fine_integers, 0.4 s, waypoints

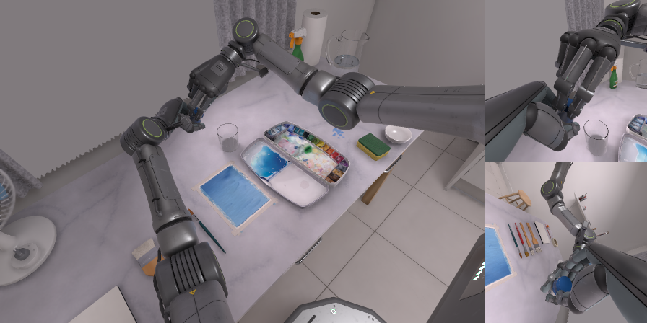R 795 -91 240, 32 46 -83, -42 85 31, 28, tips 18 34 147, 28 78 149, 7 81 148, -12 51 67, -26 49 60. L 813 -80 187, 2 -56 -83, -85 42 -31, 0, tips 31 -41 145, 20 -61 145, 8 -55 72, -12 -51 66, -26 -50 60. Camera 246 181 728, 50 -38 -78, -66 -75 -6
79473,-9109,24011,-4998,26072,5664,2779,1760,3384,14750,2809,7833,14921,719,8053,14845,-1172,5098,6665,-2602,4944,6044,81272,-8040,18735,13585,-24125,7635,0,3102,-4077,14493,2045,-6133,14489,768,-5490,7165,-1176,-5137,6619,-2616,-4996,5998

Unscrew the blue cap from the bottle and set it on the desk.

79212,-9287,24760,-8277,24976,4788,1263,1960,5584,14150,2709,6833,14621,719,7253,14545,-1184,5122,6628,-2517,4864,6098,81286,-8079,18828,13597,-24121,7610,0,2707,-8186,12390,2775,-3067,12610,781,-5388,7362,-1186,-5151,6577,-2571,-4997,6008
